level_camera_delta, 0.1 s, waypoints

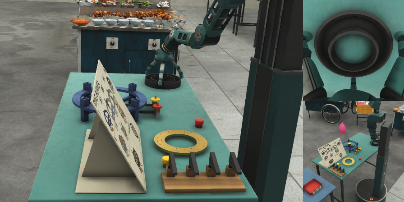R 88 591 1964, 0 100 0, 78 0 -63, 148, tips 0 -104 139, 90 52 140, -91 52 140. Base. Camera 614, 2 34 94, 100 -5 0

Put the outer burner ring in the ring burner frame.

R500502500500500500500t500544515i444468514m556468514 B500500500
